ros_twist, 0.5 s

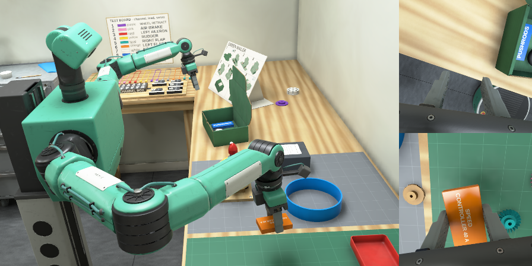R 617 -283 121, 13 2 -99, 19 -98 0, 49. L 395 724 159, 20 -10 -97, 20 -97 14, 47. Base. Camera 472 -1121 809, -4 90 -44, 100 1 -7

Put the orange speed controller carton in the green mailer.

right_twist: {linear: {x: -0.043, y: 0.021, z: 0.060}, angular: {x: 0.00, y: 0.00, z: -0.11}}
right_gripper: {position: 0.044}
left_twist: {linear: {x: 0.000, y: 0.001, z: -0.001}, angular: {x: 0.00, y: 0.00, z: 0.00}}
left_gripper: {position: 0.047}
cmd_vel: {linear: {x: 0.000, y: 0.000}, angular: {z: 0.000}}
